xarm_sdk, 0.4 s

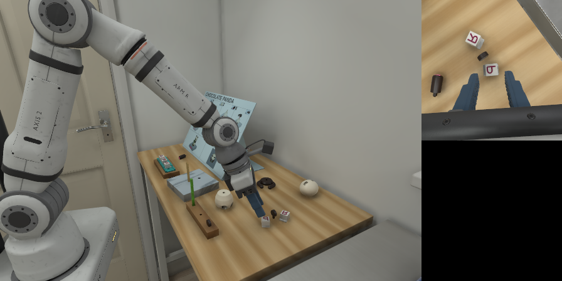R 583 -1 56, 40 -10 -91, -23 -97 1, 36. Camera 408 -517 430, 11 94 -33, 99 -13 -5
arm.set_servo_cartesian([582.5, -1.0, 55.7, 179.7, -24.5, -12.9])
arm.set_gripper_position(278)

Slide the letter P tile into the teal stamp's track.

arm.set_servo_cartesian([597.7, -3.8, 23.7, 179.7, -24.5, -12.5])
